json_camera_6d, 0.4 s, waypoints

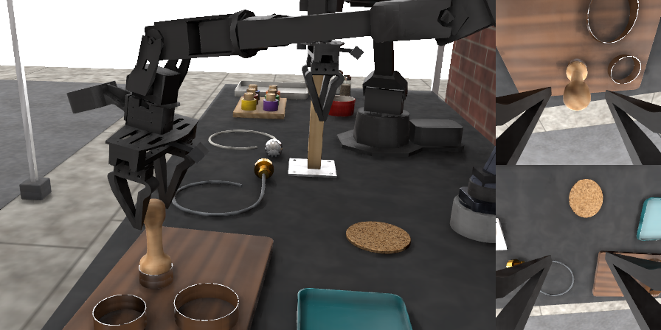R 109 -86 806, -2 96 28, -5 28 -96, 66. L -119 53 639, -17 92 36, -32 29 -90, 66. Camera 1146, 2 -94 -34
{"right": {"position": [0.109, -0.086, 0.806], "rotation": [0.999, 0.032, -0.038, -0.046, 0.275, -0.960], "gripper": 0.066}, "left": {"position": [-0.119, 0.053, 0.639], "rotation": [0.932, 0.265, -0.245, -0.320, 0.290, -0.902], "gripper": 0.066}}

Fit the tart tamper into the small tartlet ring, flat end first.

{"right": {"position": [0.109, -0.086, 0.806], "rotation": [0.999, 0.033, -0.038, -0.046, 0.274, -0.961], "gripper": 0.066}, "left": {"position": [-0.098, -0.011, 0.603], "rotation": [0.927, 0.284, -0.243, -0.326, 0.297, -0.897], "gripper": 0.066}}
